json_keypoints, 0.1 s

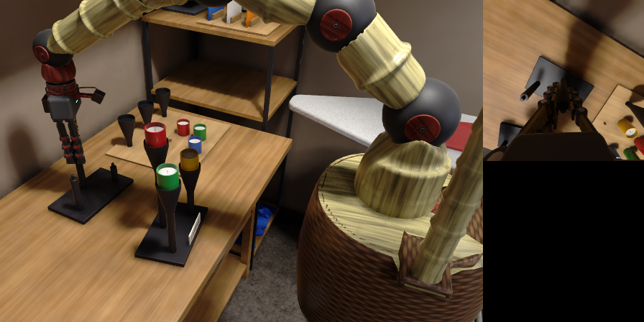R 802 36 130, 0 1 -100, 45 -90 0, 16. Base. Camera 141 703 728, 25 -78 -57, -94 -34 5
{"arm": {"points": [801.3, 35.0, 249.8, 793.6, 51.7, 129.9, 809.6, 19.5, 129.8]}, "base": [0.0, 0.0, 0.000]}

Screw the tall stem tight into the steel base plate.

{"arm": {"points": [799.8, 35.2, 249.9, 800.3, 49.8, 130.0, 798.6, 22.3, 129.8]}, "base": [-0.1, 0.0, 0.000]}
